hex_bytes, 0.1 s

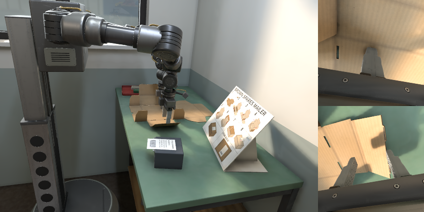R 68 488 1021, -1 100 5, 25 5 -97, 60. L 55 542 1290, 1 100 0, 25 0 -97, 0. Base. Camera 1407, 2 38 92, 100 -6 0

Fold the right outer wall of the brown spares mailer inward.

80085289080080080073D800800800800800800FF0800800800
